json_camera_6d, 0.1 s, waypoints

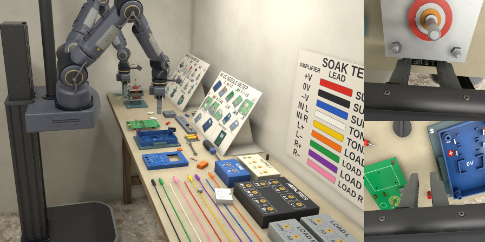R -104 -48 1709, -3 94 33, 8 34 -94, 16. L -324 -157 2121, -3 94 34, 29 34 -90, 35. Base. Camera 646, 3 -94 -34
{"right": {"position": [-0.104, -0.048, 1.709], "rotation": [0.996, 0.003, 0.088, 0.082, 0.335, -0.939], "gripper": 0.016}, "left": {"position": [-0.324, -0.157, 2.121], "rotation": [0.957, -0.075, 0.281, 0.290, 0.338, -0.896], "gripper": 0.035}, "base": [0.000, 0.000, 0.000]}

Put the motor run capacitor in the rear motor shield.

{"right": {"position": [-0.104, -0.048, 1.709], "rotation": [0.997, 0.008, 0.077, 0.070, 0.338, -0.938], "gripper": 0.016}, "left": {"position": [-0.323, -0.154, 2.123], "rotation": [0.956, -0.054, 0.289, 0.290, 0.332, -0.898], "gripper": 0.000}, "base": [0.000, -0.001, 0.000]}
